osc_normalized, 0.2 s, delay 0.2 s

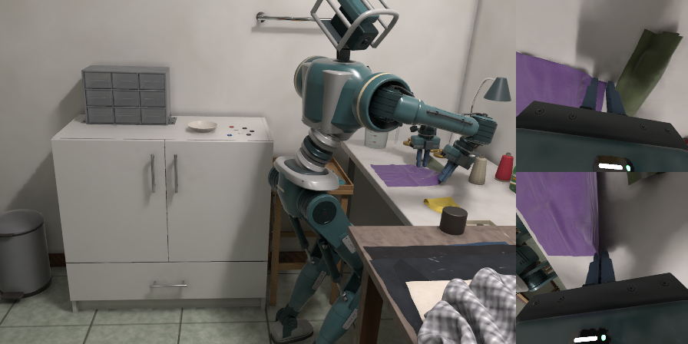R 452 -105 790, -42 13 -90, 86 -27 -44, 2. L 518 92 774, 1 -1 -100, 96 -27 1, 16. Base. Camera -842 -1400 1416, 36 87 -35, 93 -37 4

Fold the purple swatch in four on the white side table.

[0.000, 0.000, 0.000, 0.000, 0.000, 0.000, 1.00, 0.000, 0.000, 0.000, 0.000, 0.000, 0.000, 0.89, 0.000, 0.000, 0.000]
